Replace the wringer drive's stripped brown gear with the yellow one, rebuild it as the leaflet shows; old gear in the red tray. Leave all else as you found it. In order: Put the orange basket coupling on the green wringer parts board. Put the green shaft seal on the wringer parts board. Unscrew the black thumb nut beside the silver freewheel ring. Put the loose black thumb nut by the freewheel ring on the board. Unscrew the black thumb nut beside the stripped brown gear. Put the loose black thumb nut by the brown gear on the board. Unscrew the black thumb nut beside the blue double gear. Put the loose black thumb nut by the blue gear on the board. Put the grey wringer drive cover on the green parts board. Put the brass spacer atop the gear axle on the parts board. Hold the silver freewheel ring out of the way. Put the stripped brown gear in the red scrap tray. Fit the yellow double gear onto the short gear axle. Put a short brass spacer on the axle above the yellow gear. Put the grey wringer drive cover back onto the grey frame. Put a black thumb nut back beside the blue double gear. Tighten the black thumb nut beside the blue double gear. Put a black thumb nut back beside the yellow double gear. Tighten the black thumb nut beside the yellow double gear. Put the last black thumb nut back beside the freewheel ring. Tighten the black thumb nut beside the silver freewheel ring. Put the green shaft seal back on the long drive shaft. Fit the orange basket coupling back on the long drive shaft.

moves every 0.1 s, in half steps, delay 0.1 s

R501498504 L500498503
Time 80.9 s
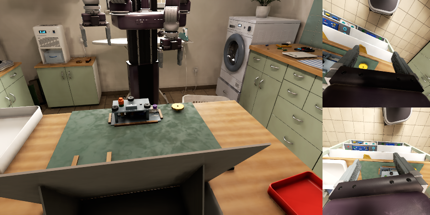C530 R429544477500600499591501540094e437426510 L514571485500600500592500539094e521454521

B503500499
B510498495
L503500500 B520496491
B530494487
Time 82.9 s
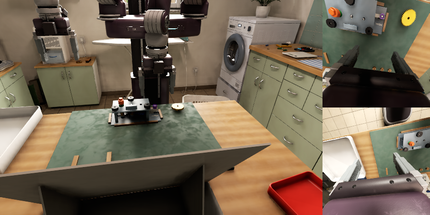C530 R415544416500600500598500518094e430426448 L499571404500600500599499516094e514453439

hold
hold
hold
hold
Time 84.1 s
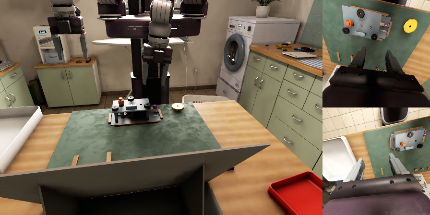C530 R432543417499600500598501518058e440423448 L495561412482598497597518516036e518443446

R603488507500500497487 L475444550495500531479
R602488506500500497500 L472442549495500531500
R599490506500500497491 L473444548497500530485
R589490504 L476448543498500528500
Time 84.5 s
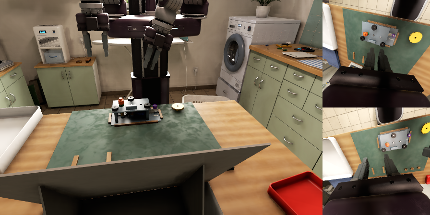C530 R450541417499600500598501518036e449422450 L489551421464593493592537515000e523437455

R571492504 L481458536497502524500
R541494504 L487474522498502515500
R515496502
hold
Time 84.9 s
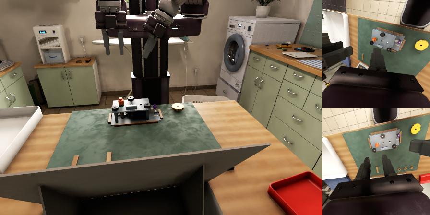C530 R463539418499600500598501518036e456422451 L486543427451587491585550513000e528434465

hold
hold
hold
L503498506
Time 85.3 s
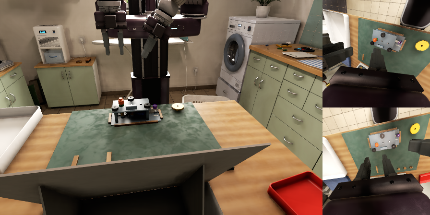C530 R463539418500600500598500518036e456422451 L486543427451587492585550514000e528434465

R503498506 L502496509
hold
hold
hold
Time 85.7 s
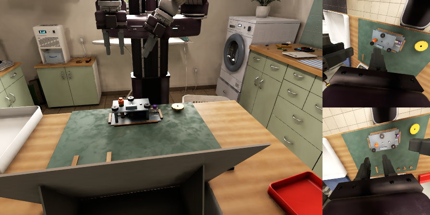C530 R463539418500600500598500518036e456421452 L486543427451587492585550514000e528434466

L501500501
R501504501e501506499 L501506501e499504496
R501516501e501518499 L501516501e499516496
R501530501e501530499 L501530501e499530499
R500540503e502540496 L500542503e499542499
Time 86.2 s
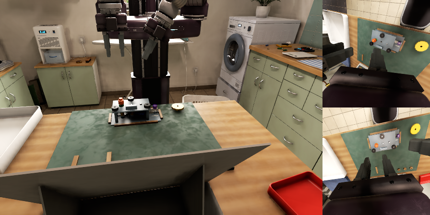C530 R463542418500600500598500518036e456423451 L486546427451587492585550514000e528435465

R500546503e502544493 L500548503e497546497
R500544503e502544496 L500542503e499544499
R500540503e500542500 L501538501e500540500
R501536501e501540501 L501538501e500540500
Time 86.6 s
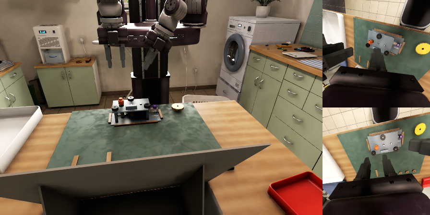C530 R463553418500600500598500518036e456434450 L486557427451587492585550514000e527447465

R501538501e500540500 L501540504e500540500
R500540503e501542499 L500540503e500540500
R500538503e501540501 L500536503e501538501
R500536503e500540503 L501536501e501538501
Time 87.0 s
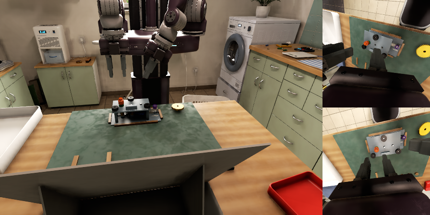C530 R463562418500600500598500518036e456443450 L486566427451586492585550514000e527455465

R500536503e501540501 L501538501e501540501
R500540503e501540499 L500540503e500542500
R501538501e500540500 L500538503e500538500
R501538501e501540501 L501538501e500538500
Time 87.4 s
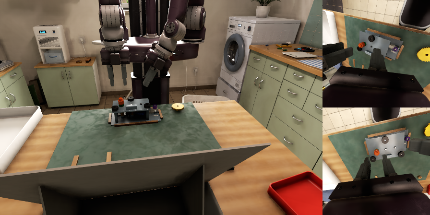C530 R463570418500600500598500518036e456450450 L486573427450586492585550514000e527462465

R501538501e501540501 L501538501e500540500
R500534503e500538503 L500534503e500536503
R500524503e498532510 L500524503e503530506
R500512503e498522510 L500512503e503516506
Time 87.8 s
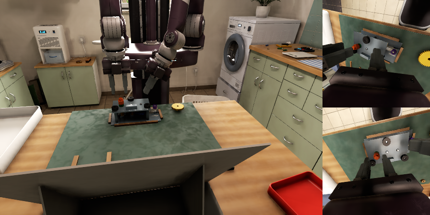C530 R463577418500600500598500518036e456458450 L486581427451587492585550514000e527470465

Re498508504
hold
L501500501
hold
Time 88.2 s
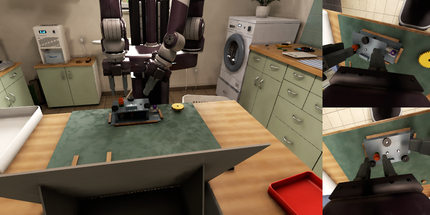C530 R463578418500600500598500518036e456460452 L486582427451587492585550514000e528472465

R501500501500500500497
R503510500500498500497 L497508500
R503526495 L495522497
R502536493 L493532495501500501500
